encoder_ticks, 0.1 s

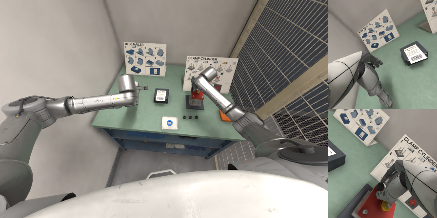R joints 29 36 -26 88 25 -68 35, 724 -345 142, -1 1 -100, 100 -8 -1, 16, tips 15 29 134, 16 74 135, 8 47 71, -11 44 63. L joints 59 42 -77 112 29 -79 88, 642 81 209, 0 0 -100, -100 0 0, 104, tips 9 10 133, 25 -112 135, 6 -113 135, -11 -113 131. Torso joints 867. Base. Camera 128 -13 755, 57 -9 -82, -16 -99 0
2382,2457,1756,3047,2334,1274,2449,16,15,29,134,16,74,135,8,47,71,-11,44,63,2719,2521,1177,3318,2373,1149,3048,104,9,10,133,25,-112,135,6,-113,135,-11,-113,131,867,0,0,2048

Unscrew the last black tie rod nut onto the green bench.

2399,2358,1775,3002,2109,1118,2730,15,15,30,134,16,73,135,7,47,77,-11,44,68,2719,2521,1177,3317,2373,1149,3048,104,9,10,133,25,-112,135,6,-113,135,-11,-113,131,867,0,0,2048
